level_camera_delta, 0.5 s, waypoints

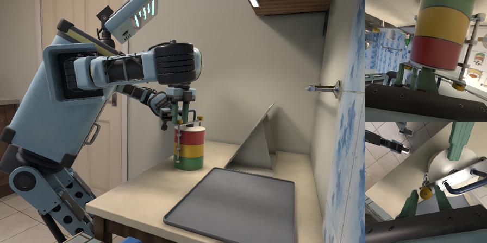R -5 145 925, -2 100 0, 73 1 68, 38. L 3 170 1021, 43 23 -87, 90 0 44, 0. Base. Camera 346, 1 16 99, 100 -4 0

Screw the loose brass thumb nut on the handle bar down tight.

R501467499500500500512 L497490516507497504500 B500500500
